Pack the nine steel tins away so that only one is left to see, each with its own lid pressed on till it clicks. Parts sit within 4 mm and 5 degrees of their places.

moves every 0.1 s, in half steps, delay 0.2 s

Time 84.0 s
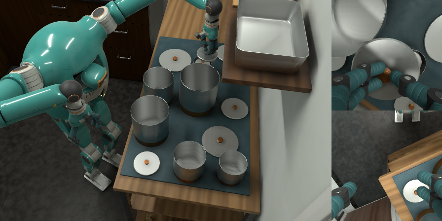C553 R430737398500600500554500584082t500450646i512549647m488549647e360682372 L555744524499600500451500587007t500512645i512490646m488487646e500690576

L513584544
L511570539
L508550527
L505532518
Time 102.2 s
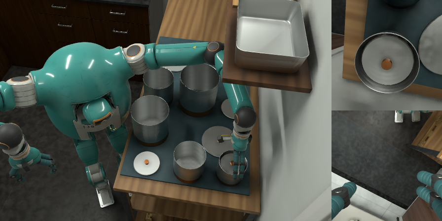C553 R394737357500600500591500542082t500450646i512549647m488549647e322682373 L572763388501600492503508600126t500596631i512401631m488401631e552697465

Lt500493506i500503502m500504502
L489494502t500489509i500513508m500513508
L473488503t500488510m500513509
L450482503503500500500t500493505i500512508m500512508
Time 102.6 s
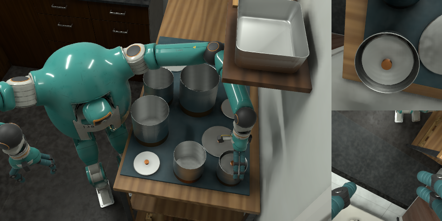C553 R394737357500600500591500542082t500450646i512549647m488549647e322682373 L571762388501600492503508600126t500595633i512402632m488403632e552697466

L430478504504500501500t500494504i500510507
L414478506504498501500t500495503i500506504m500507504
L405482508506498502500t500499501i500501501m500502501
L401490510506500502500t500495503i500504502m500505503e494482495
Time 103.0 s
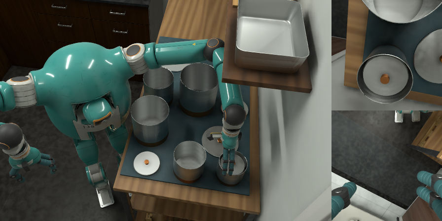C553 R394737357500600500591500542082t500450646i512549647m488549647e322682373 L557758389501600494502506600126t500586639i512415640m488415640e551694468

L402498508506500502500t500499501i500502501m500502501e493482490
L414504506t500495503i500505503m500504502
L428510507504500501500t500500501i500501501m500500501
L449510505503500502500t500501500m500499500
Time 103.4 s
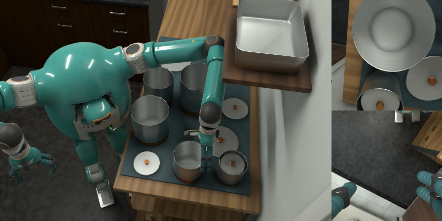C553 R394737357500600500591500542082t500450646i512549647m488549647e322681373 L539757391501600498502502600126t500583641i512417641m488418642e550691467

L466508502t500501499
L483506503502500501500
L494502501
hold
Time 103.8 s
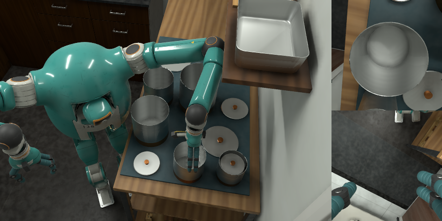C553 R394737357500600500591500542082t500450646i512549647m488549647e322682373 L529759392500600499502501600126t500583641i512418642m488418642e550691465

hold
L498512499
L496524499
L497536500
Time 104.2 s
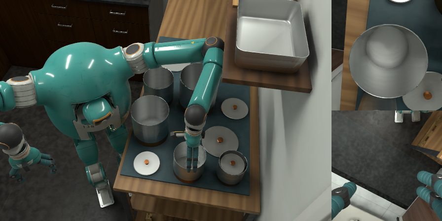C553 R394737357500600500591500542082t500450646i512549647m488549647e322682373 L528760392500600500502500600126t500583641i512418642m488418642e550691464

L497540500
L500534500
L500524500
hold
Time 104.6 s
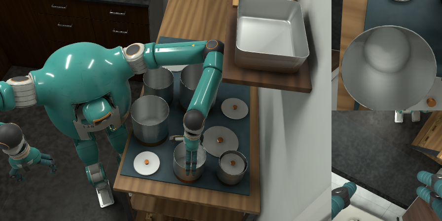C553 R394737357500600500591500542082t500450646i512549647m488549647e322682373 L528768392500600500502500600126t500583641i512418642m488418642e550694463

L500504500
hold
Lt500495503i500506503m500506503
hold
Li500506503m500506503
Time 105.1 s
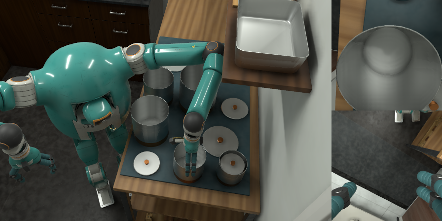C553 R394737357500600500591500542082t500450646i512549647m488549647e322682373 L528769392500600500502500600126t500583641i512418642m488418642e550695463

Lt500497502i500505503m500504503
Lt500498502i500504502m500504502
Lt500497501i500504501m500504501
Lt500501499i500505500m500506500
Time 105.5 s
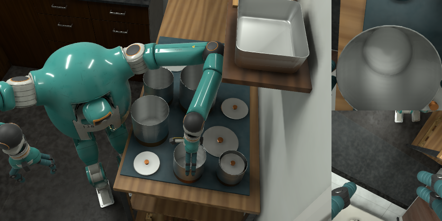C553 R394737357500600500591500542082t500450646i512549647m488549647e322682373 L528769392500600500502500600126t500578644i512425646m488424646e550695463

Li500505500m500505500
Li500505500m500505500
Li500505500m500506500
Li500501500
Lt500494503i500501501m500501501
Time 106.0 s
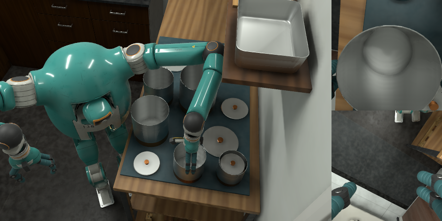C553 R394737357500600500591500542082t500450646i512549647m488549647e322682373 L528769392500600500502500600126t500579643i512433646m488433646e550695463

Lt500481507i500509503m500509503
Lt500469508i500521504m500520504
Lt500461507i500530504m500530504
Lt500463506i500530503
Lm500530503
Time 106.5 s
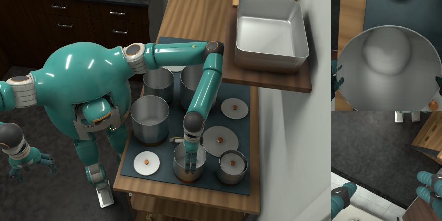C553 R394737357500600500591500542082t500450646i512549647m488549647e322682373 L528769393500600500502500600125t500574645i512432647m488433647e550695463

Lt500465506
Lm500530503
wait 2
L500490500
L499480502
L496474512
L490478525500498500500
L486484537e501484533
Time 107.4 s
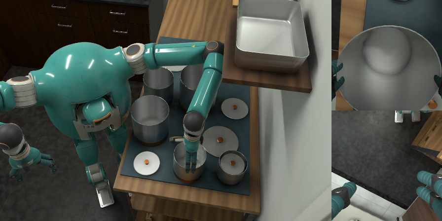C553 R394737357500600500591500542082t500450646i512549647m488549647e322682373 L528767393500600500502500600124t500574645i512433647m488433647e550694464

L485490541500498500500
L487494535500498500500
L490498525
hold
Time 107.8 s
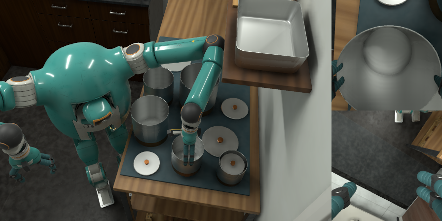C553 R394737357500600500591500542082t500450646i512549647m488549647e322681373 L525764401500600500500500600124t500574645i512433647m488433647e551691471

hold
hold
L497506500
L497514500501500498500
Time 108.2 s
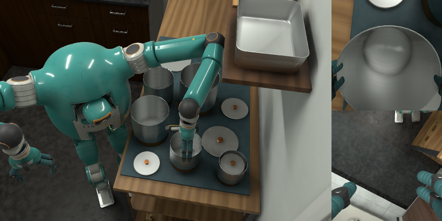C553 R394737357500600500591500542082t500450646i512549647m488549647e322682373 L524764403500600500500500600124t500574645i512433647m488433647e551691472

L499520502502500497500t500466506i500530503m500531503
L500520500
L500516500
L500514500t500475506i500523504m500523504
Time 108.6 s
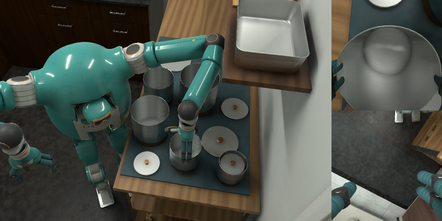C553 R394737357500600500591500542082t500450646i512549647m488549647e322682373 L524767403502600501500499600124t500574645i512433647m488433647e551693470

Lt500492503i500508502m500508502
Lt500501500i500499500m500499500
Lt500502500i500498500m500498500
Lt500502500i500497500m500497500
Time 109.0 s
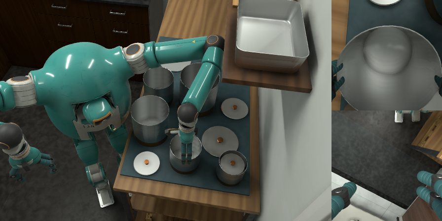C553 R394737357500600500591500542082t500450646i512549647m488549647e322681373 L524769403502600501500499600126t500576645i512433647m488433647e551693470

Lt500502499i500496500m500496500
Lt500508495i500488496m500487496
Lt500509494
Lt500505497i500492496m500491496
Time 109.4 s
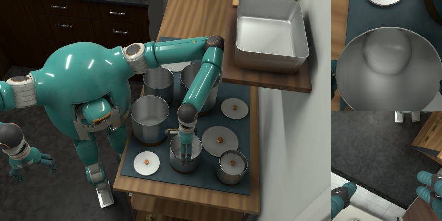C553 R394737357500600500591500542082t500450646i512549647m488549647e322682373 L524769403502600501500499600126t500579644i512429647m488429647e551693470

Lt500499500i500496498
hold
hold
hold
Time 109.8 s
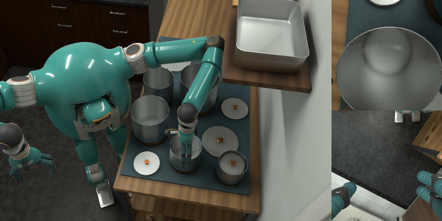C553 R394737357500600500591500542082t500450646i512549647m488549647e322682373 L524769403502600501500499600126t500583640i512418642m488418642e551693470

hold
L500498500
L500490500499500502500
L500478500
L500464500499500502500
L500456500499500502500
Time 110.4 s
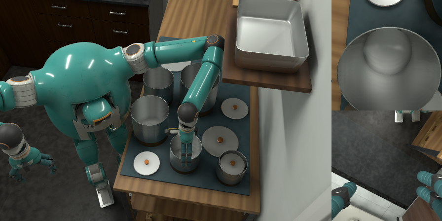C553 R394737357500600500591500542082t500450646i512549647m488549647e322682373 L524767403501600500500500600126t500583640i512418642m488418642e551693471

L500462500
L500474500
L500488500
hold
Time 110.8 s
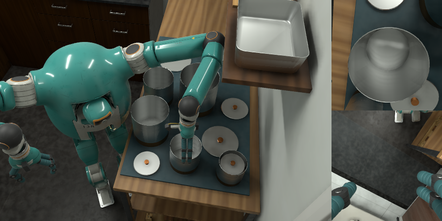C553 R394737357500600500591500542082t500450646i512549647m488549647e322681373 L524759403500600500500500600126t500583640i512418642m488418642e551691473

hold
L500496500t500495503i500506503m500506503
L500490500t500487505i500514504m500514504
L500484500
L498480499i500510502
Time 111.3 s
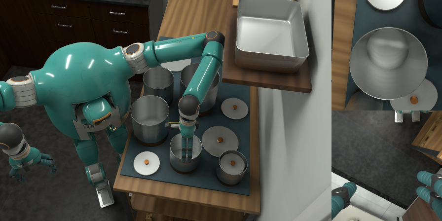C553 R394737357500600500591500542082t500450646i512549647m488549647e322682373 L524758403500600500500500600126t500581642i512420643m488420643e550690473

L491480499t500497501i500511501m500511501
L484484498i500513500m500514500
L472490497t500497500i500513500m500513500
L465492497t500490500i500512500m500512500
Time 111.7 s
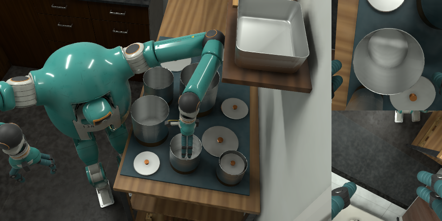C553 R394737357500600500591500542082t500450646i512549647m488549647e322681373 L523754403500600500500500600118t500571646i512435647m488435646e550689472

L459492495t500489500i500513500m500513500e494488481
L455490494t500489499i500513500m500513500e492486477
L452490495t500491499i500512500m500513500e492488474
L451490496t500491500i500512500m500513500e490488473
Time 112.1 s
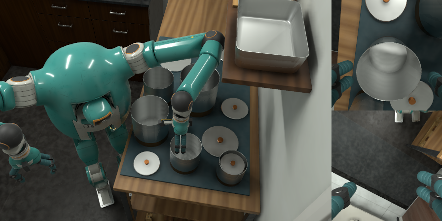C553 R394737357500600500591500542082t500450646i512549647m488549647e322682373 L515753402501600500500500600093t500561646i512451646m488451646e549687468

L449492495t500490500i500512500m500512500e488484472
L449492495t500490500i500512500m500512500e486486468
L449494495t500489500i500511500m500511500
L449492495t500489500i500505500m500505500
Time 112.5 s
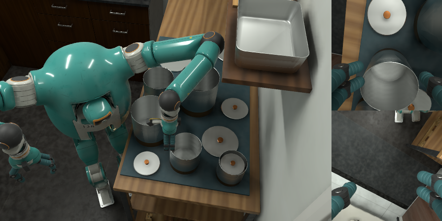C553 R394737357500600500591500542082t500450646i512549647m488549647e322682373 L504751401501600500500500600068t500550645i512465646m488465646e546684462

L451498496t500488500i500505500m500504500
L451500496t500488500
L455506494t500488500
L462512494t500497500i500504500m500504500
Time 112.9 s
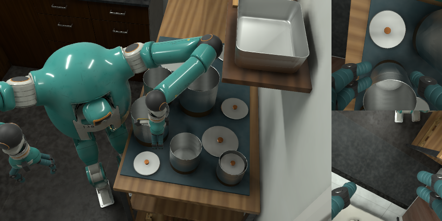C553 R394737357500600500591500542082t500450646i512549647m488549647e322682373 L493750400501600500500500600047t500537645i512473647m488473646e543682454

L468518496t500489498i500510498m500510498
L474524498499502502500t500498500i500501500m500501500
L481534499t500489498i500505499m500505499
L488542499t500501501i500494501m500495501e496510482
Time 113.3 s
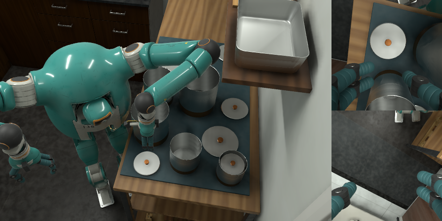C553 R394737357500600500591500542082t500450646i512549647m488549647e322682373 L485753399501600500500500600031t500527645i512479646m488479646e541683448

L493548500
L497550500i500495501
L499552502
L500550500t500501500
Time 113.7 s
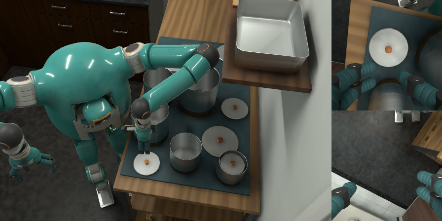C553 R394737357500600500591500542082t500450646i512549647m488549647e322682373 L483762399500600500501500600032t500525645i512476646m488476646e540686444

L500550500
L500548500
L500544500
L500540500e498516486
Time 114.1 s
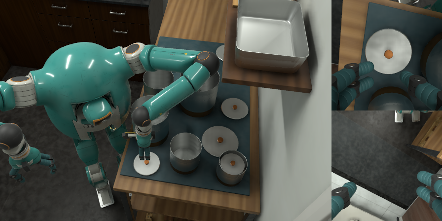C553 R394737357500600500591500542082t500450646i512549647m488549647e322682373 L483772399500600500501500600035t500526645i512475647m488475646e541690442

L500536500e497512488
L500530500
L500522500
L500520500
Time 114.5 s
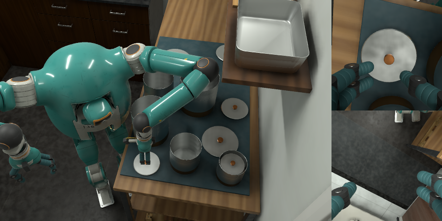C553 R394737357500600500591500542082t500450646i512549647m488549647e322682373 L483781399500600500501500600035t500526645i512475647m488475646e541695438

L500514500
L500510500
hold
L500502500
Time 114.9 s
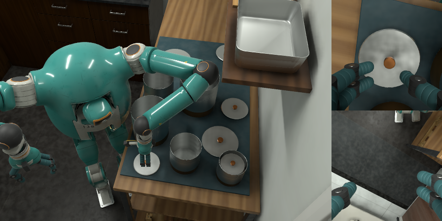C553 R394737357500600500591500542082t500450646i512549647m488549647e322682373 L483785399500600500501500600035t500526645i512475647m488475646e541697437

hold
hold
L498510503t500499500i500501500
L496520505t500492498i500507498m500506499
L498528506t500497500i500504500m500503500
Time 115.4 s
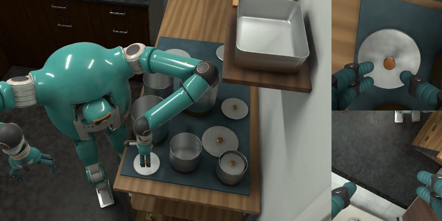C553 R394737357500600500591500542082t500450646i512549647m488549647e322682373 L483786399500600500501500600035t500526645i512475647m488475646e541698437

L499530504t500493498i500506499m500505499
L499526502t500485495i500512497m500512497
L500522500t500497500i500502500m500502500
L500516500t500504502i500497501m500498501
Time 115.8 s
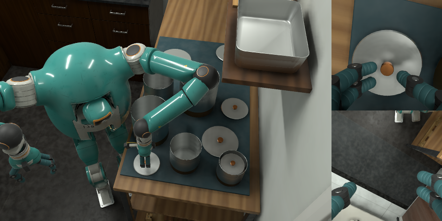C553 R394737357500600500591500542082t500450646i512549647m488549647e322682373 L482792400500600500501500600024t500521644i512480646m488479646e541701435

L500512500
Lt500508503
Lt500503501
hold
